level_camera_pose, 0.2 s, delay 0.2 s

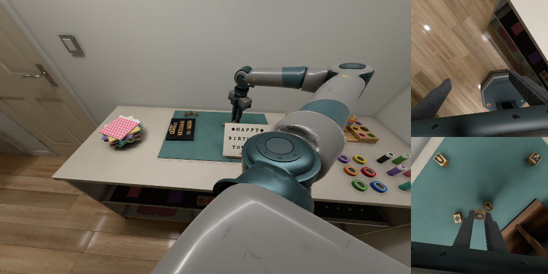R 177 511 630, 1 100 0, 50 0 -87, 23. L -557 326 40, 0 100 0, 57 0 82, 128. Base. Head -55 46. Camera 588, 0 72 70, 100 0 0
R544628407501600500550500413023 L361582260500600500557500582128 B500500500 E500500

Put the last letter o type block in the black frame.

R509628403500600500587500450017 L361581260500600500557500582128
